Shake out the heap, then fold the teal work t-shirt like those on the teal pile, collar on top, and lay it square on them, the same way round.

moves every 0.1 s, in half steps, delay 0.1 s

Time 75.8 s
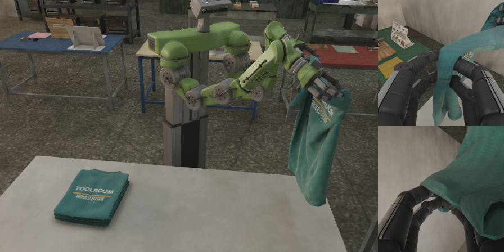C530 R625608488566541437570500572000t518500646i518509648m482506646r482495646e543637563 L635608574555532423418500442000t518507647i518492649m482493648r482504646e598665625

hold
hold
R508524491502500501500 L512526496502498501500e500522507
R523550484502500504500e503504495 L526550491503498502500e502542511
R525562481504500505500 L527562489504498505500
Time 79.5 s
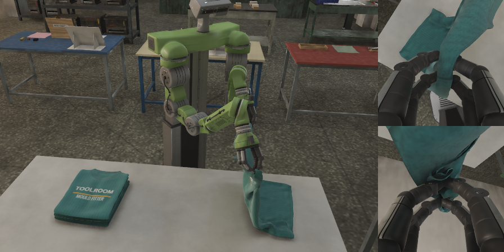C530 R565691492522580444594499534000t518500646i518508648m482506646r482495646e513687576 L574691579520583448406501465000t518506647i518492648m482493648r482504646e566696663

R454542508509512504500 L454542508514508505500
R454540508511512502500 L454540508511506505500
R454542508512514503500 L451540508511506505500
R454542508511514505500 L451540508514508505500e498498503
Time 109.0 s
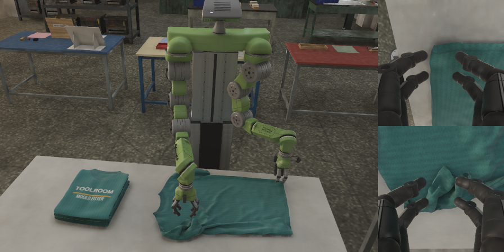C530 R501766510500600500599500487042t518471647i518529646m482529647r482471647e494701587 L628775584500600500489500401040t518528647i518472647m482472646r482527647e579715643

R508518498500536500500 L498514506
R508520498500536500500 L500516506
R508518498498534500500 L500514504
R504510500498522500500 L500508504
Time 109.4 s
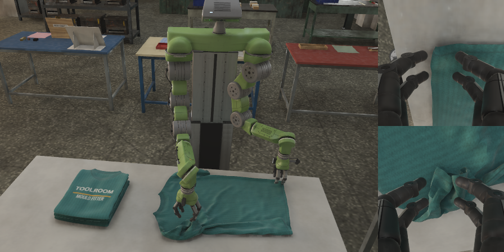C530 R503770509500600500592501461042t518471647i518529646m482529647r482471647e494702585 L628778585500600500489500401040t518528647i518472647m482472646r482527647e578715643

hold
L498500502
hold
R500500502
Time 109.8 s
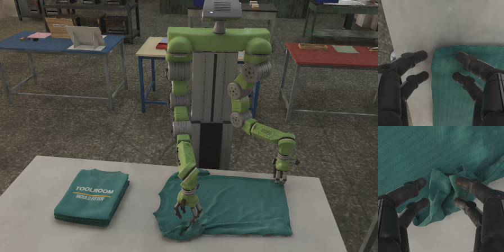C530 R503771509500600500588500452042t518471647i518529646m482529647r482471647e495703585 L628779585500600500489500401040t518528647i518472647m482472646r482527647e578716643

L500502502
L500506502
L500508502
L500508502
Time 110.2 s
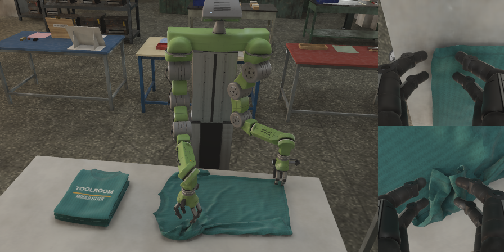C530 R503772509500600500588500453042t518471647i518529646m482529647r482471647e495703585 L628780585500600500489500401040t518528647i518472647m482472646r482527647e578716643

L500508502
L498508502
L498508502
L500510502
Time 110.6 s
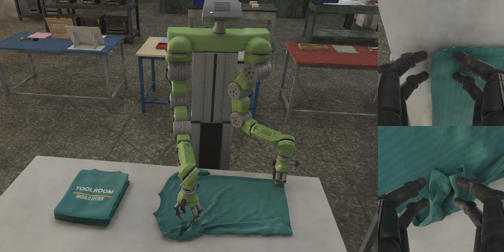C530 R503772509500600500588500453042t518471647i518529646m482529647r482471647e495703586 L628782585500600500489500401040t518528647i518472647m482472646r482527647e578716643

L500510502
L500508502
L500498502
hold
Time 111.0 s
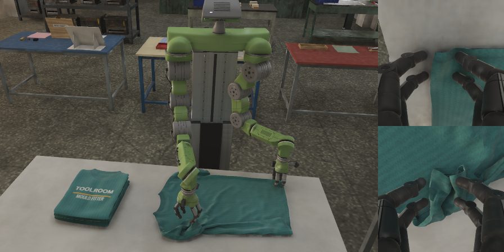C530 R503772509500600500588500453042t518471647i518529646m482529647r482471647e495703585 L628783585500600499489499401039t518527646i518472647m482472646r482527646e578716643

Lr500501500
hold
hold
hold
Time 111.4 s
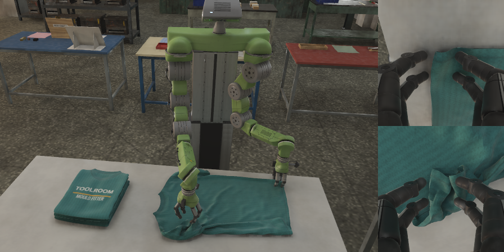C530 R503772509500600500588500453042t518471647i518529646m482529647r482471647e495703585 L628783585500600500489500401040t518528647i518472647m482472646r482528646e578716643

R492504502500506500500t500505500i500496500m500495500r500505500
R486510502500512500500
R486512502500514500500t500505500i500496500m500495500r500505500
R488512502500514500500t500501500i500499500m500498500r500502500
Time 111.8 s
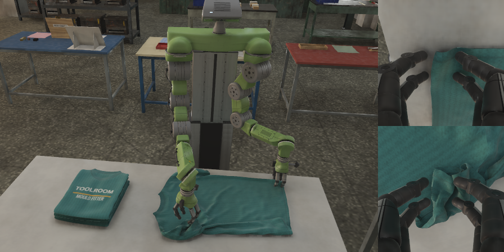C530 R501773509500600500585500448035t518476647i518526646m482525647r482475647e494703585 L628783585500600500489500401040t518528647i518472647m482472646r482528646e578716643

R490512504500514500500t500505499i500493499m500492498r500508498
R494514504498514500500t500501500i500498500m500499500r500501500
R496514502t500499500
R498516502500504500500i500501501r500497501
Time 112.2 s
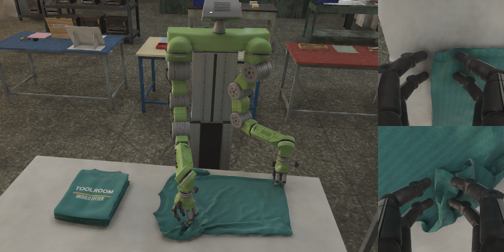C530 R500776509500600499580500440028t518479646i518522646m482521646r482479646e493704586 L628783585500600500489500401040t518528647i518472647m482472646r482528646e578716643

R500516502t500499500
R500516500500502500500m500501500
R500516502
R500516502 Lt501501499
